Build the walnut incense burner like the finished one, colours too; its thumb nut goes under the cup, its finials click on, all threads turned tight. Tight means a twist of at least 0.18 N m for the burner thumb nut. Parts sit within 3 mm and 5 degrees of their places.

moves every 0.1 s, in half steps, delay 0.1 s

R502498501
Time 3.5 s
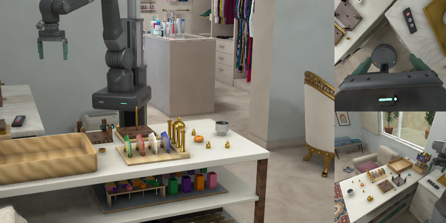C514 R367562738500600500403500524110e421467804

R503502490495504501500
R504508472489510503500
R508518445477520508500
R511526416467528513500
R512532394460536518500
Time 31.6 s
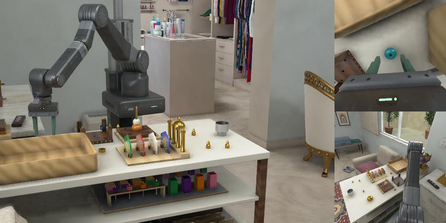C514 R374629661500600500400500491058e419512718

R499518497
R499528497
R500532500
R502528501
R501520503
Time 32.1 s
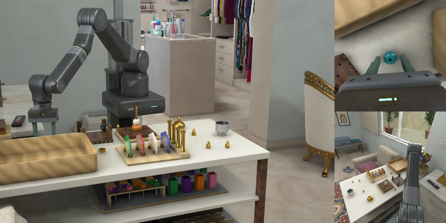C514 R373636660500600501400500490058e418516716

R501510503498498499500
hold
hold
R501498503500502500460
R501498503500502500460
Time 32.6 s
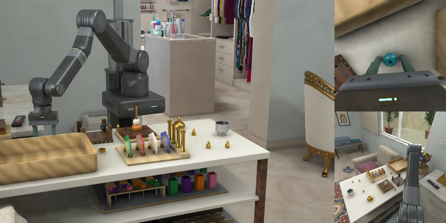C514 R374638660500600500401500490058e417518715

R501498503500500500460
R502498501500500500460
R502498501500500500490
R501498503500500500490
R501498503500500500490
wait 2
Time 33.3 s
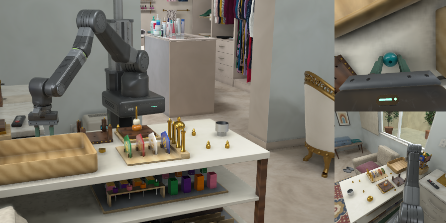C514 R374638660500600500400500490041e417518715

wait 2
R507480504
R518462508
R546444517
R573438525
R594434533
R605438537
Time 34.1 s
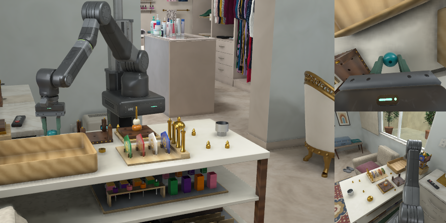C514 R383628663500600500400500490041e424507719

R612442538
R613446539
R613448539
R615452540
R616454538
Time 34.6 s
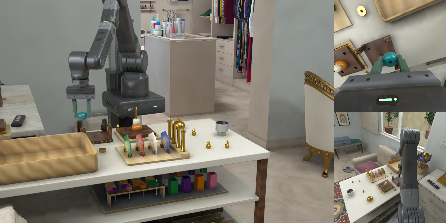C514 R413613673500600500400500490041e442489732

R618456539
R618460539
R617466541
R615472540
R606480535
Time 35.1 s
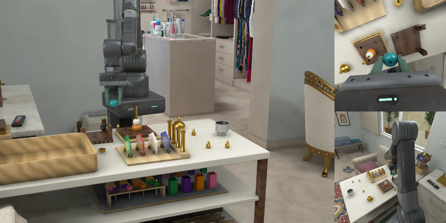C514 R445602683500600500400500490041e459477748

R583494529
R558506519
R531510511
R511510504
R502506501
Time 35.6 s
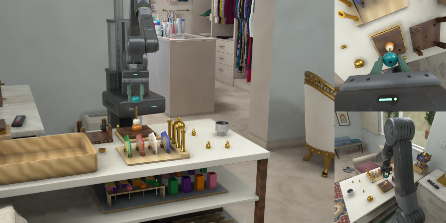C514 R464601690500600500400500490041e467475754

hold
hold
hold
R501508503
R501514503497500501500
R499516502
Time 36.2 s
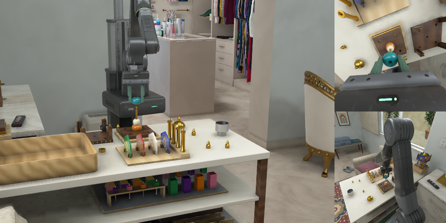C514 R465602690500600500400500490041e467475752

R499514502
R499510502
R499506502
R501504503
hold
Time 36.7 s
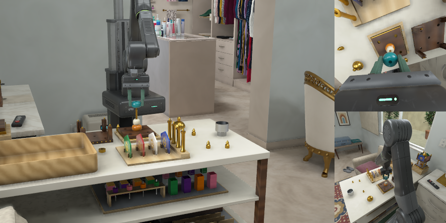C514 R464606690500600499400500490041e468477750

hold
R499498502
R499500502
R499518502
R501536503
R501546503
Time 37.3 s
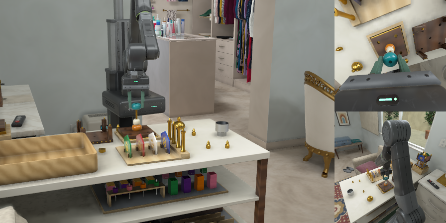C514 R464609690500600499400500490041e468477749

R499548502
R499538502
R501524503
R501510503
hold
